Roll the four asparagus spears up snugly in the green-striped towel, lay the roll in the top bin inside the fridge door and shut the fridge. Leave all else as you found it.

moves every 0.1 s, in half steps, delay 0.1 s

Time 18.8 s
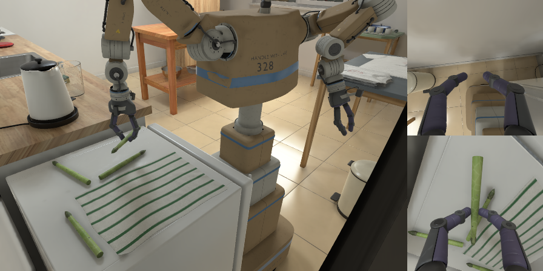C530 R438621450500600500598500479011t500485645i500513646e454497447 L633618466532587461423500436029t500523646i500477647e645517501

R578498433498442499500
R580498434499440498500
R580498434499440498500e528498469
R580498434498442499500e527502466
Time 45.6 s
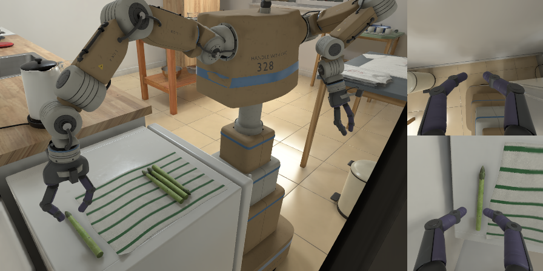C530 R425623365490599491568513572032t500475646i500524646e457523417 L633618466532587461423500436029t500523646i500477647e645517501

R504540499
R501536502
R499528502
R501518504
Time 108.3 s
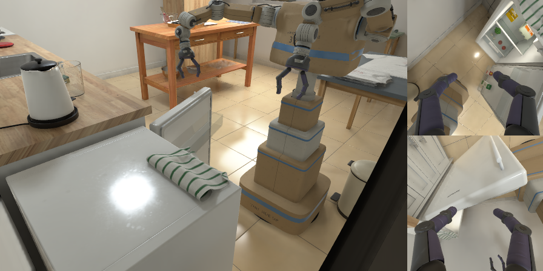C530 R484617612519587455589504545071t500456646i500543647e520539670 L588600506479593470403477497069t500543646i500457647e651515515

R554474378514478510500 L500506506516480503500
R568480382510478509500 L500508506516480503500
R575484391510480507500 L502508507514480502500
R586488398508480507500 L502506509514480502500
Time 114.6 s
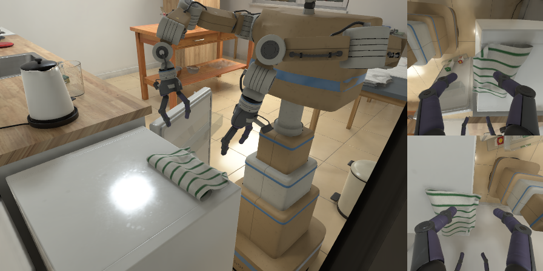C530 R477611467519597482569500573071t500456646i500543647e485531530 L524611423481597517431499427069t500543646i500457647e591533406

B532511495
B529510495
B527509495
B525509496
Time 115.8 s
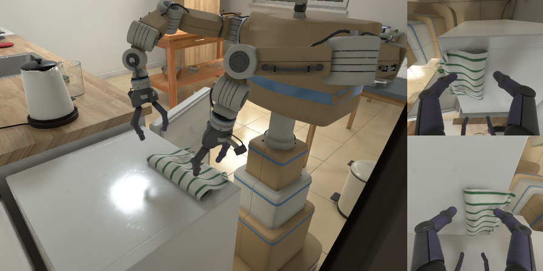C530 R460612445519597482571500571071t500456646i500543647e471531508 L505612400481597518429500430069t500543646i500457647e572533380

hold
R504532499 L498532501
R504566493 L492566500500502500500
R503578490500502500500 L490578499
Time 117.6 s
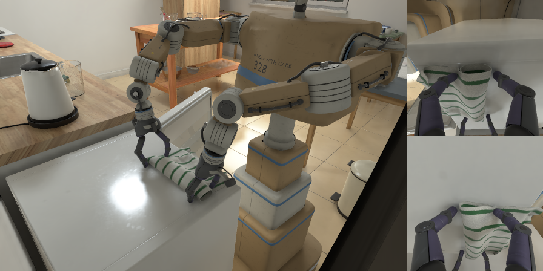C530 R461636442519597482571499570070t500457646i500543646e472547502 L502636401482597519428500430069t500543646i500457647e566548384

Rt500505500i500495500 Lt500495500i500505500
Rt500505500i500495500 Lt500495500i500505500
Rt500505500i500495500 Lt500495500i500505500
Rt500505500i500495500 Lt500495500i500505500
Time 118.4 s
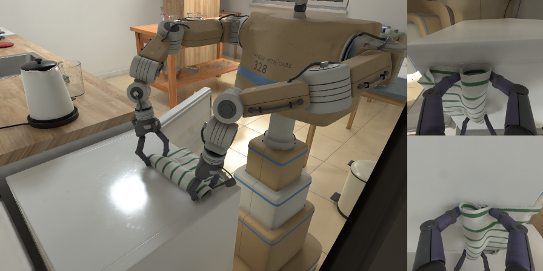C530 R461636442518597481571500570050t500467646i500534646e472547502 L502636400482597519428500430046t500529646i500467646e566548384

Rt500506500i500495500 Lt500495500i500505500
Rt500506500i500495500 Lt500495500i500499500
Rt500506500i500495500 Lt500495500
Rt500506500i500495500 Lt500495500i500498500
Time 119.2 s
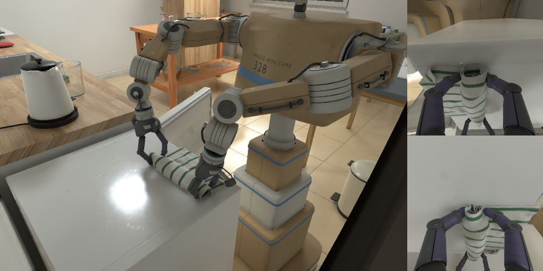C530 R461636442518596481571500570028t500479646i500524646e472546502 L502636400482597518428500430033t500518646i500468646e566548384

Ri500495500 Lt500495500
Rt500504500i500495500 Lt500494500
Rt500505500i500495500 Lt500494500
Rt500506500i500495500 Lt500494499
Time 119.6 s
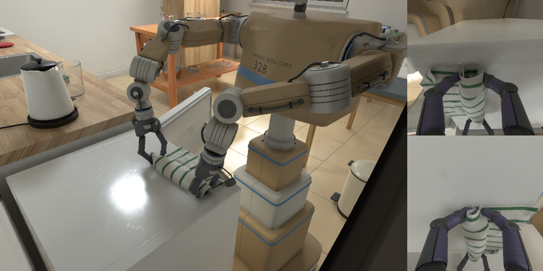C530 R461636442518597481571500570018t500484646i500519646e472546502 L501636400482597518428500430028t500513647i500468646e566548384

Rt500505500i500495500 Lt500494499
Rt500506500i500495500 Lt500494500
Rt500506500i500495500
Rt500506500i500495500 Lt500495500
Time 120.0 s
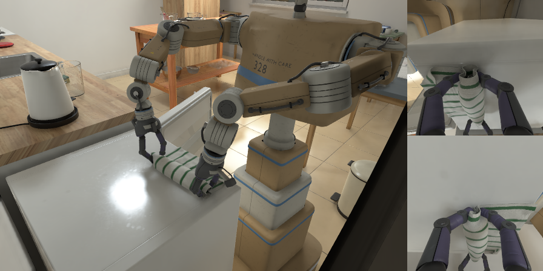C530 R461636441518596481571500570008t500489646i500514647e472546502 L502636400482597518428500430022t500506646i500468646e566548384

Rt500506500i500494500 Lt500496498i500506499
Rt500507499i500494499 Lt500486492i500523494
Rt500507499i500493499 Lt500477485i500538485
Rt500507497i500491497 Lt500480488i500532487
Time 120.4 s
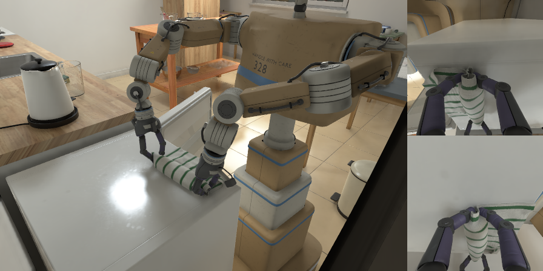C530 R461636441518596481572500570003t500493648i500512648e472546502 L502636400482597518428500430002t500498643i500479644e566549384

Rt500518490i500474487 Lt500488495i500518494
Rt500528482i500460474 Lt500492497i500513496
Rt500532479i500456469 Li500514496
Lt500491496i500516495
hold
R503502505
Li500517494
hold
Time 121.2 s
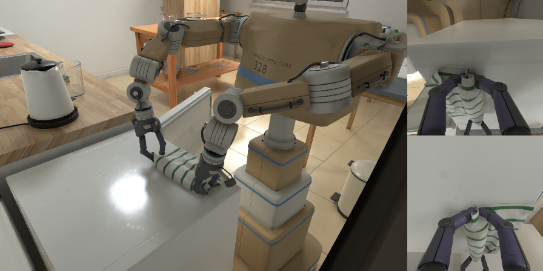C530 R461636441518596481571500570001t500494647i500512647e472546502 L502636400482597518428500430001t500496644i500478645e566549384

hold
R505488506500500500500 L503486503
R505476506498500499500 L505472504501500502500
R506464508497500497500t500529481i500459472 L507462506503500503500
R506458514495500496500t500523486i500466480 L509460511505500504500
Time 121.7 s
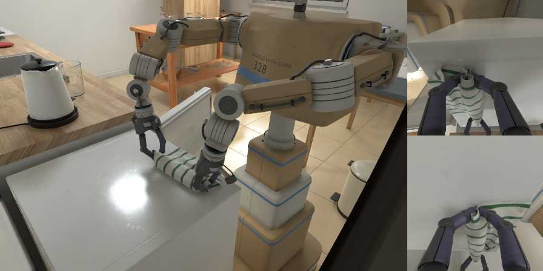C530 R462633442519596481571500570001t500494647i500512647e471545503 L502633401481596519428500430001t500495644i500478645e567547383

R513448529492504493500t500518491i500473487 L509450519508504509500t500490494i500520493
R520442545489508488500t500521489i500469484 L509442528511508512500t500488492i500524491
R526444562486512485500t500524486i500466480 L509444540515514513500t500485490i500528488
R530452575482516482500t500526484i500462477 L506454550519518514500t500483488i500532485
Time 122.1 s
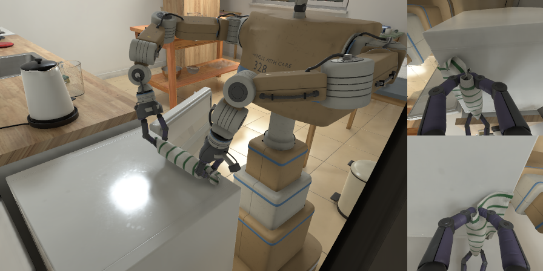C530 R464624447523594475574501568001t500494647i500512648e465540515 L503624404476594525427499432001t500495644i500478645e572543378

R531470586482520484500t500529482i500459473 L503472555521520514500t500480486i500535482
R533486593482522484500t500531479i500456469 L500486558521522514500t500478483i500538479
R536494600480524484500 L496492563521526514500t500478484
R537496609477528485500e533524666 L490494570523528513500
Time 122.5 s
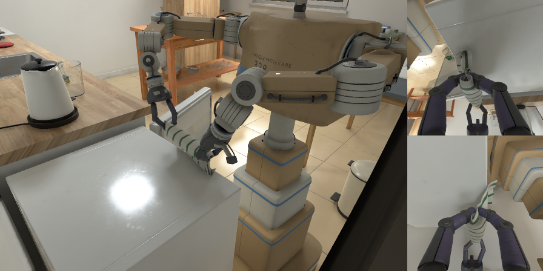C530 R470617464527587459583501556001t500494647i500512648e460543546 L503617416472587541418500443000t500495643i500478645e575544375

R539496616477530485500 L486496577524530511500t500479484
R543496617477530487500 L483496580524532511500
R542498614476532489500 L480498584524532511500
R540498607478530491500 L479498581522530509500
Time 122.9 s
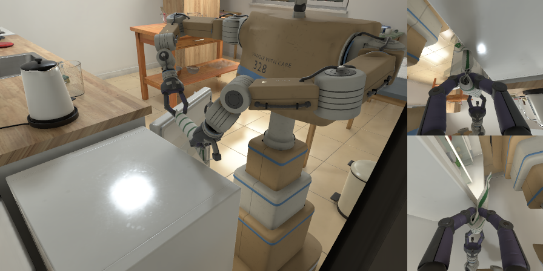C530 R479617490522575437594501535001t500494647i500511647e472548582 L499617435477575563406500466000t500495643i500478645e570550380

R537498602478528491500 L481500580521528506500
R533498593479526494500e630488584 L481498574519526506500
R529500579484522497500 L483502566518522503500
R524502567486518498500 L485504560516518503500
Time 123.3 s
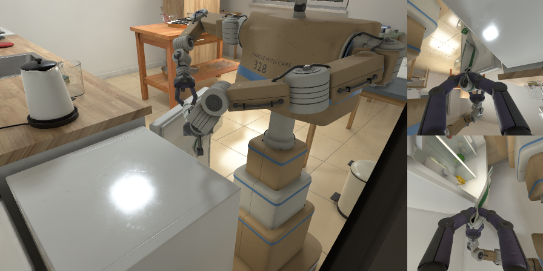C530 R485617509513564424599500516001t500494647i500511647e500547607 L495617451488565575401500484000t500494643i500478645e560553393

R515502542492510498500 L492500535
R506500516496504499500 L499498512502502501500
hold
hold
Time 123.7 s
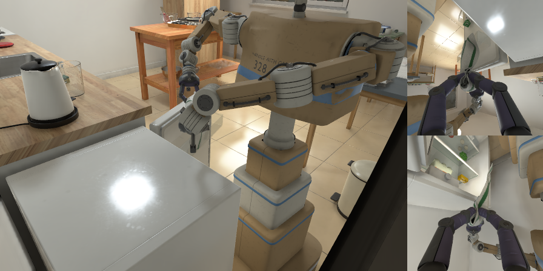C530 R488617518506559419600500508001t500494647i500511647e513544612 L492617459494559580400500492000t500494643i500478645e554555404

R504496501
hold
L505496497
hold
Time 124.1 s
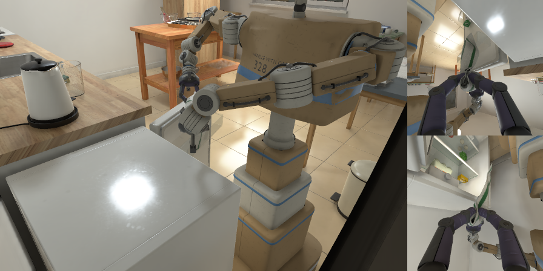C530 R488617518506558419600500508001t500494647i500511647e513544612 L492617459494559580400500492000t500494643i500478645e554555403

L505496497
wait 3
R502498499 L505496497
B500500499
R501496498 L506496495 B500500498
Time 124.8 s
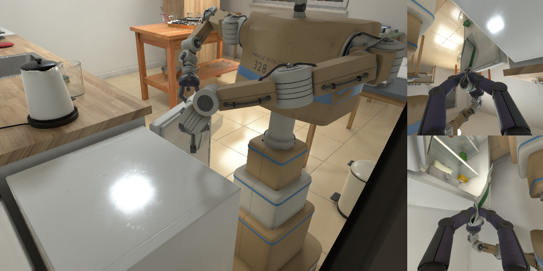C530 R488617518506559419600500508001t500494647i500511647e513544612 L492617459494559580400500492000t500494643i500478645e555555403

R501496496500498500500 L506496495 B500500497
R501496496 L506496493 B500500496
R502496494500498500500 L506498493500498500500 B500500496
R502496494500498500500 L509498492 B500500495
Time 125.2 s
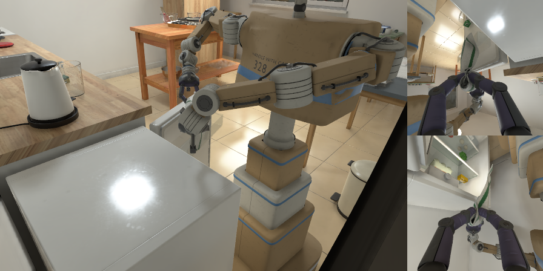C530 R488617518507559419600500508001t500494647i500511647e513545612 L492617459494559580400500493000t500494643i500478645e554555403

R500498492500498500500 L509496492502498501500 B500500494
R500498492500498500500 L507496490502496501500 B500500493
R499496489500496500500 L507496490 B500500492
R499496489 L510496488500498500500 B500499491
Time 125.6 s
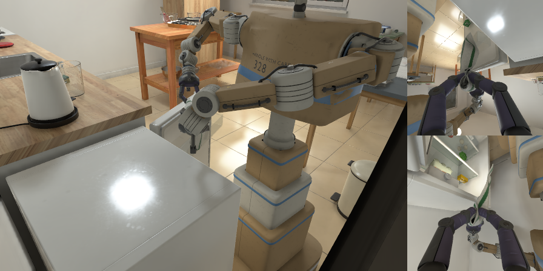C530 R488617517507559419600500508001t500494647i500511647e512545613 L492617458493559581400500492000t500494643i500478645e554556400

R500496487500496500500 L510496488500496500500 B500499491
R498498487 L510498486500496500500 B499500490
R498496485499496502500 L509498484500496500500 B499500489
R499496483499496502500 L511496482500496500500 B500500488
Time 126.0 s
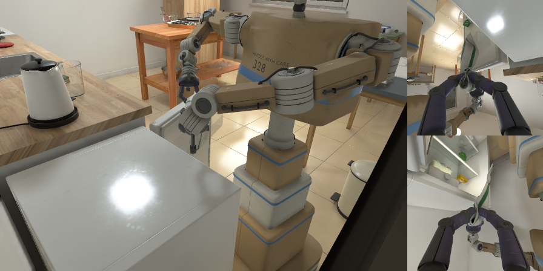C530 R487617518507559419600499508001t500494647i500511647e512546613 L492617459494559581400500492000t500494643i500478645e553556397

R499496483500494500500 L511496482500496500500 B500499487
R497496482500494500500 L509496482500494500500 B500499487
R497496482500494500500 L509496482500494500500 B500500486
R497496480500496500500 L510496480500494500500 B499500485
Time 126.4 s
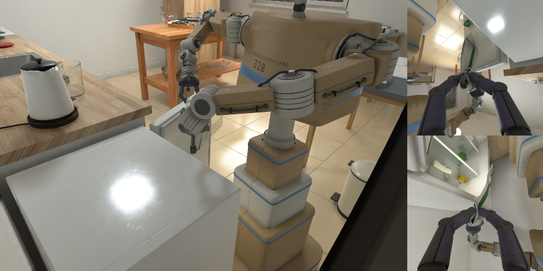C530 R487617518507559419600500508001t500494647i500511647e511547614 L492617459494559580400500492000t500494643i500478645e552557394

R498496479500494500500 L513496477500494500500 B499499485
R498496479499494502500 L512496479499494502500 B500499484
R496498478500494500500 L511498478502494501500 B500500483
R495498476500494500500 L512498474502494501500 B499500483
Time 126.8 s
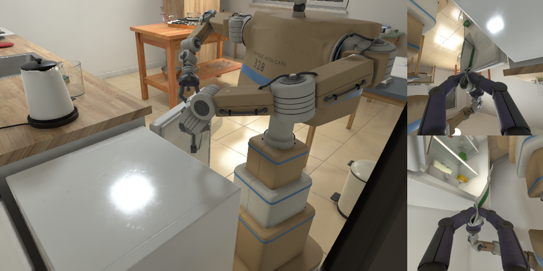C530 R488617518507559419600500508001t500494647i500511647e511548615 L492617459493559580400500492000t500494643i500478645e552557390

R495496474500492500500 L514496475500494500500 B499499482
R497496474499492502500 L514494475500494500500 B500499481
R495496476500494500500 L514496475500494500500 B500500481
R493496473500494500500 L512498472500492500500 B499500481
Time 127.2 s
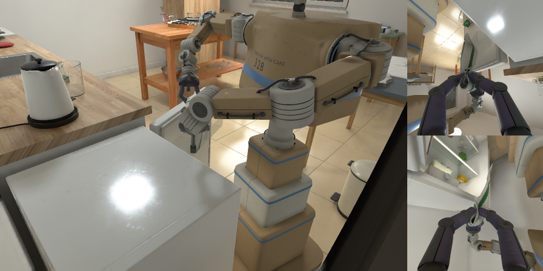C530 R488617518507559419600500508001t500494647i500511647e511549616 L492617459494559580400500492000t500494643i500478645e550558386

R496496472500492500500 L514498473500492500500 B499499480
R496496472499492502500 L514496473500492500500 B500499479
R493496473499492502500 L514496473500492500500 B500499479
R492496469500492500500 L513496468502492501500 B499499478
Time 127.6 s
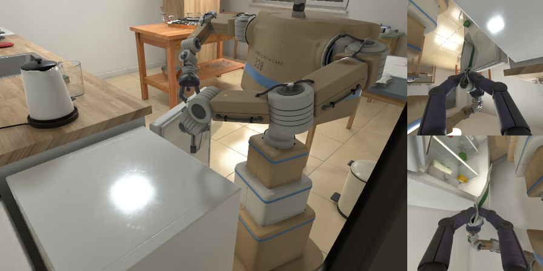C530 R488617518507559419600500508001t500494647i500511647e511550617 L492617459494559580400500492000t500494643i500478645e548560382

R495496467500492500500 L515496469502492501500 B499500477
R496496470500492500500 L515498469500492500500 B499500478
R494496469500490500500 L515498469500492500500 B500499477
R492496469500490500500 L513496468500490500500 B500499477
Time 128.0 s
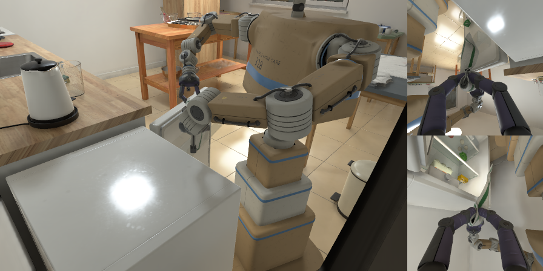C530 R488617518506559419600500508001t500494647i500511647e512551617 L493617459494559580400500492000t500494643i500478645e547561378

R492498469500490500500 L513496468500490500500 B499499476
R495498465500492500500 L516498465500490500500 B499499475
R495496465500492500500 L518498466500492500500 B499499475
R493496467499490502500e459498467 L516496467502492501500 B499500476
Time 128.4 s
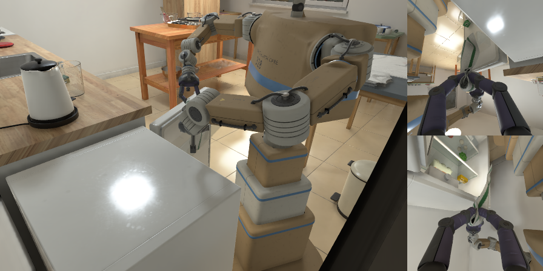C530 R487617518507559419600500508001t500494647i500511647e513551617 L492617459493559580400500492000t500494643i500478645e545562374

R493496467499490502500e459496467 L514496467502490501500 B500500476
R494496465500490500500 L514498465500490500500e529496473 B500499475
R492496464500490500500 L514498465500490500500 B499499475
R494496465500490500500 L516496465500490500500 B499499474
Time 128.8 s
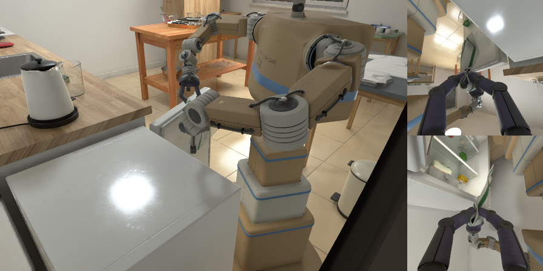C530 R488617518507559419600500508001t500494647i500511647e514551616 L492617459493559581400500492000t500494643i500478645e543562371

R495498465500490500500 L518498466500490500500 B499499474
R492496464500490500500 L516496465500492500500 B499499474
R491496466499492502500 L514496467500492500500 B500500474
R492496464499490502500 L514498465500490500500 B500500474
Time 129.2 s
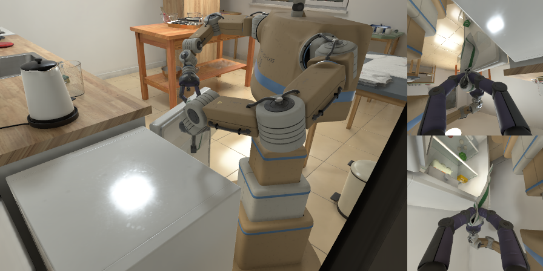C530 R488617518507559419600499508001t500494647i500511647e516551615 L493617459494559580400500492000t500494643i500478645e540562369

R492498464500490500500 L514498465500490500500 B499499474
R494496465500490500500 L516496465502490501500 B499499474
R495496467500490500500 L516496467502490501500 B499499474
R492496464500490500500 L516498465500490500500 B499499474
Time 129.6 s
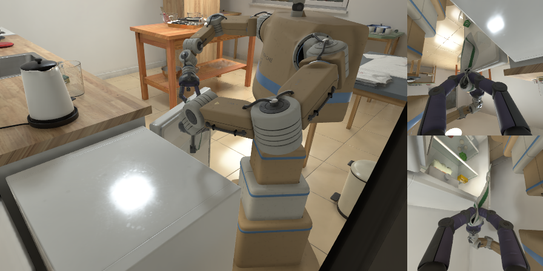C530 R488617518507559419600500508001t500494647i500511647e519552613 L492617459494559580400500493000t500494643i500478645e538561366

R492496464500490500500 L514498465500490500500 B499499474
R493498467500492500500 L514496467500490500500 B500499475
R493498467499492502500 L514496467500492500500 B500499475
R493498467499490502500 L513498468500492500500 B499500475
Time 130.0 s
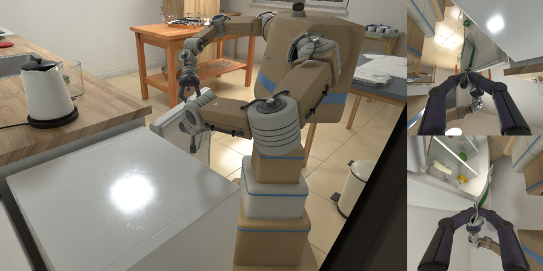C530 R488617518506559419600499508001t500494647i500511647e522552611 L492617459494559581400500492000t500494643i500478645e536560365

R492496469500490500500 L515498469500490500500 B499500475
R493496467500490500500 L516496467500490500500 B499499475
R492496469500492500500 L513496468500490500500 B500499476
R492496469500492500500 L513496470500490500500 B500499476
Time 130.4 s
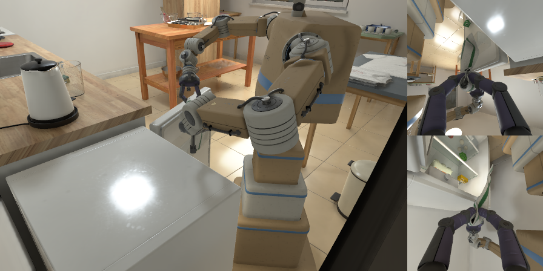C530 R488617518506559419600500508001t500494647i500511647e525552608 L492617459494559580400500493000t500494643i500478645e534559363

R492496469499492502500 L515498469500492500500 B499499476
R494496471499490502500 L515498469500492500500 B499499477
R496496472500490500500 L515496471500492500500 B500500478
R494498471500492500500 L513498470501492498500 B500500478
